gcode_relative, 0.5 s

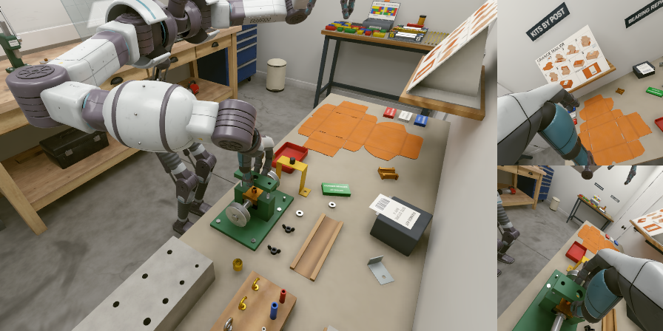R 651 -469 154, 1 0 -100, 15 99 0, 34, tips 21 30 153, 34 84 155, 9 84 155. L 659 163 463, 0 0 -100, -100 0 0, 119, tips 22 14 152, 30 -130 154, 6 -130 154. Base. Camera 876 -1006 656, -32 71 -63, 91 42 0

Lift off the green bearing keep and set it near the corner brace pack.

T1 G91 G1 X41.3 Y55.7 Z7.7 A0.0 B0.0 C0.0 S19.5
